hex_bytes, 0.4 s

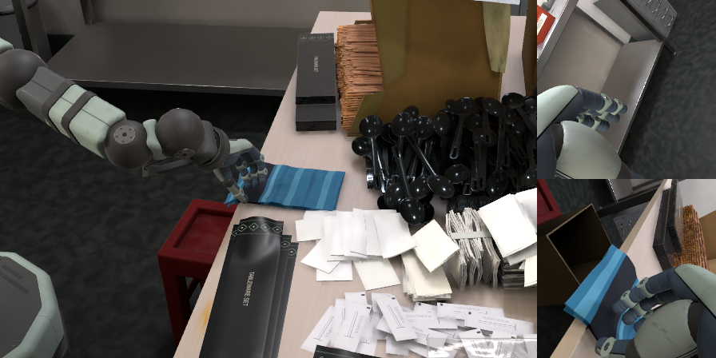R -82 705 1005, 34 94 -4, 29 -7 96, 24, tips 12 21 105, 17 58 106, 3 58 105, -11 59 102. L -489 554 1712, 0 100 0, -63 0 -77, 81, tips 13 10 103, 18 -89 104, 3 -89 105, -11 -90 102. Camera 725, -4 56 82, 100 7 0

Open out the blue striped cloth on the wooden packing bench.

8327FF862800800800B23800800800800800800800800800800800800800800800800800800000800800800800800800800800800800800800
